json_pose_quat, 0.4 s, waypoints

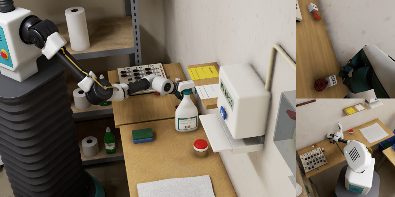R 473 -596 874, 23 -27 -93, 97 -1 25, 0, tips 10 43 121, 20 46 124, 7 44 68, -10 41 61, -22 39 55. Base. Camera -987 -1447 2092, 65 49 -58, 57 -82 -5
{"arm": {"position": [0.473, -0.596, 0.874], "rotation": [0.181, 0.711, 0.680, -0.008], "gripper": 0.000, "thumb": [0.010, 0.043, 0.121], "index": [0.020, 0.046, 0.124], "middle": [0.007, 0.044, 0.068], "ring": [-0.010, 0.041, 0.061], "little": [-0.022, 0.039, 0.055]}, "base": [0.000, 0.000, 0.000]}

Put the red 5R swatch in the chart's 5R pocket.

{"arm": {"position": [0.473, -0.598, 0.873], "rotation": [0.182, 0.714, 0.676, -0.006], "thumb": [0.013, 0.043, 0.122], "index": [0.021, 0.049, 0.125], "middle": [0.006, 0.044, 0.069], "little": [-0.021, 0.040, 0.055]}}
